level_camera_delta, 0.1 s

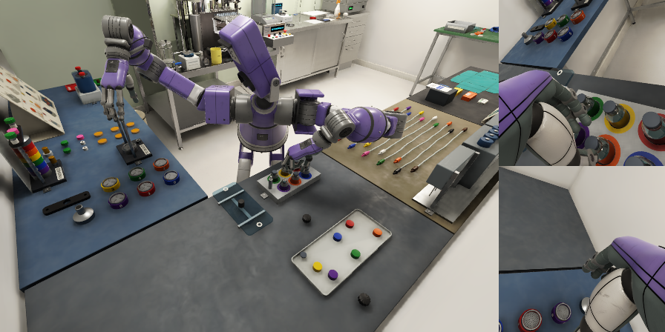R -370 365 710, 0 100 0, -7 0 -100, 96, tips 15 -12 123, 21 106 124, 4 106 125, -13 107 122. L 174 587 684, 0 100 0, 100 0 0, 28, tips 15 -25 124, 24 -68 125, 6 -68 125, -10 -41 63. Base. Camera 672, 1 64 77, 100 -1 0

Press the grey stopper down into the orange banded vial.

R500500500 L486497498500500500501t500500500i500500501m500499501r500501503 B500500500
